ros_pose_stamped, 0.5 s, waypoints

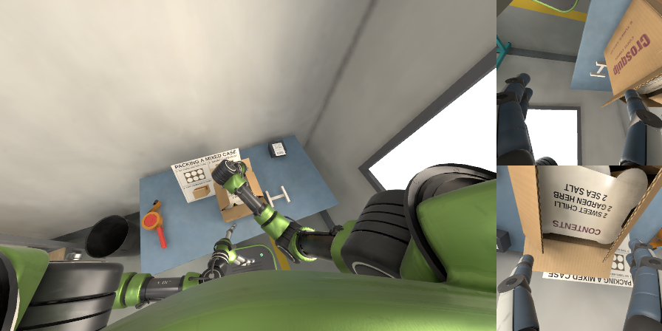R 493 -9 353, 24 12 -96, -47 88 0, 126, tips 0 -79 144, 12 78 145, -12 78 144. L 181 2 335, 22 -53 -82, 96 29 7, 126, tips 0 79 143, 12 -78 144, -12 -78 145. Base. Camera 99 -10 1113, 51 -9 -86, -17 -99 0
right_pose: {position: {x: 0.4933, y: -0.0091, z: 0.3535}, orientation: {x: -0.239, y: 0.961, z: 0.031, w: 0.132}}
right_gripper: {position: 0.1261}
right_thumb: {thumb_x: 0.0000, thumb_y: -0.0789, thumb_z: 0.1437}
right_index: {index_x: 0.0115, index_y: 0.0783, index_z: 0.1446}
right_middle: {middle_x: -0.0115, middle_y: 0.0780, middle_z: 0.1443}
left_pose: {position: {x: 0.1814, y: 0.0023, z: 0.3347}, orientation: {x: 0.578, y: 0.758, z: -0.151, w: 0.262}}
left_gripper: {position: 0.1261}
left_thumb: {thumb_x: 0.0000, thumb_y: 0.0789, thumb_z: 0.1433}
left_index: {index_x: 0.0115, index_y: -0.0778, index_z: 0.1443}
left_middle: {middle_x: -0.0115, middle_y: -0.0779, middle_z: 0.1446}
base: {forward: 0.0000, left: 0.0000, turn_left: 0.000}

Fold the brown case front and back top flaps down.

right_pose: {position: {x: 0.4933, y: -0.0091, z: 0.3035}, orientation: {x: -0.236, y: 0.967, z: 0.024, w: 0.093}}
right_index: {index_x: 0.0115, index_y: 0.0776, index_z: 0.1445}
right_middle: {middle_x: -0.0115, middle_y: 0.0781, middle_z: 0.1448}
left_pose: {position: {x: 0.2127, y: 0.0070, z: 0.2947}, orientation: {x: 0.578, y: 0.758, z: -0.151, w: 0.262}}
left_thumb: {thumb_x: 0.0000, thumb_y: 0.0798, thumb_z: 0.1427}
left_index: {index_x: 0.0115, index_y: -0.0775, index_z: 0.1446}
left_middle: {middle_x: -0.0115, middle_y: -0.0783, middle_z: 0.1443}
base: {forward: -0.0001, left: 0.0002, turn_left: 0.000}
